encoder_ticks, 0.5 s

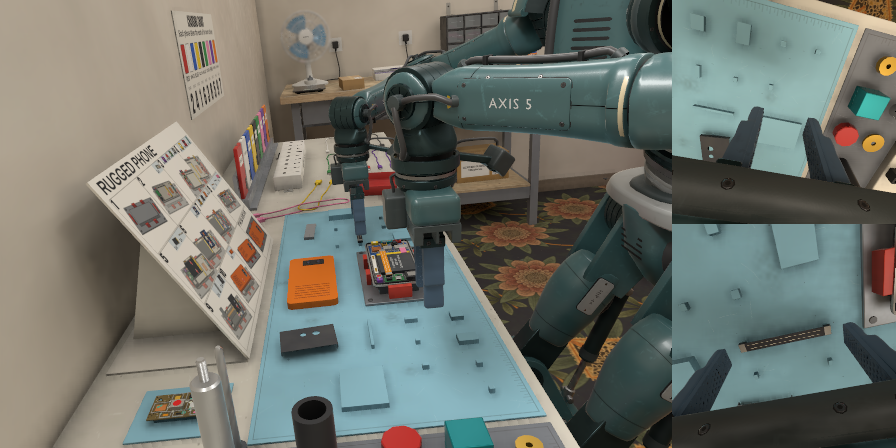R joints 63 42 -78 99 -110 86 -124, 453 -185 41, 0 0 -100, 0 100 0, 110. L joints 72 65 -79 116 81 -89 50, 401 284 124, 0 0 -100, 0 100 0, 40. Torso joints 370. Base. Camera 497 817 408, 0 -94 -35, -100 3 -9
2764,2526,1156,3173,793,3028,632,110,2870,2787,1154,3366,2969,1036,2617,40,370,0,0,2048

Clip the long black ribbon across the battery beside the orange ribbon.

2753,2521,1149,3161,780,3014,630,110,2870,2787,1154,3366,2969,1035,2617,40,370,0,0,2048
